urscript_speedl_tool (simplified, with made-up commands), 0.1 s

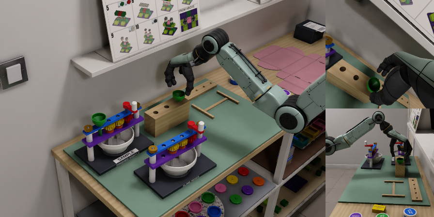R 85 841 1351, -2 100 2, -68 -3 73, 63, tips 19 15 149, 31 97 150, 8 97 150, -13 48 80. Base. Camera 1000, 1 57 82, 100 -3 0

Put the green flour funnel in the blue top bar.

speedl(in_tool([0.001, 0.003, 0.074, 0.00, 0.00, 0.00]), a=5)
rq_move(132)
set_thumb([0.001, 0.013, 0.000])
set_index([0.000, -0.021, 0.000])
set_middle([0.000, -0.019, 0.000])
set_ring([0.000, 0.000, 0.000])
set_base([0.000, 0.000, 0.00])
